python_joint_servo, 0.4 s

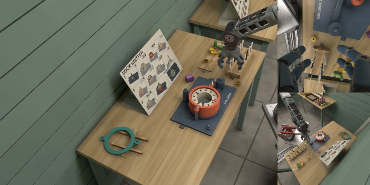R joints 44 4 128 -16 47 -10, 550 -303 164, -12 -17 -98, 92 -39 -4, 75, tips 18 -51 147, 18 40 147, -18 42 147, -18 -41 147. Torso joints 312. Camera 1029 940 1335, 2 -69 -72, -99 8 -10
arm.servo_j([0.768, 0.068, 2.240, -0.284, 0.822, -0.180])
arm.gripper.move(0.075)
arm.move_thumb(0.018, -0.051, 0.147)
arm.move_index(0.018, 0.040, 0.147)
arm.move_middle(-0.018, 0.042, 0.147)
arm.move_ring(-0.018, -0.041, 0.147)
torso.move(0.312)

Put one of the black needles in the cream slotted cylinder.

arm.servo_j([0.909, 0.073, 2.258, -0.411, 0.769, -0.083])
arm.gripper.move(0.044)
arm.move_thumb(0.018, -0.036, 0.147)
arm.move_index(0.018, 0.021, 0.147)
arm.move_middle(-0.018, 0.023, 0.147)
arm.move_ring(-0.018, -0.023, 0.147)
